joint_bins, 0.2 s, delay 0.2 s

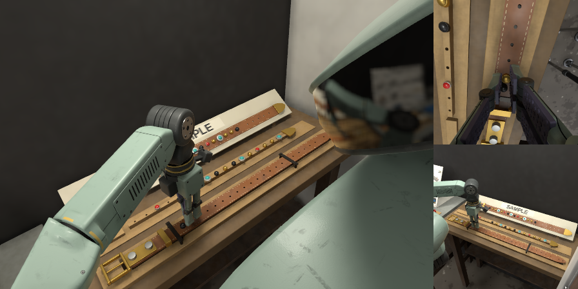R joints -73 107 70 130 64 94 20, 562 23 44, 0 0 -100, -99 -17 0, 11. Torso joints 580. Base. Camera 139 205 576, 67 -44 -60, -60 -80 -8

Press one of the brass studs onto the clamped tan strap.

128 127 130 129 130 127 128 1 128 128 128 128
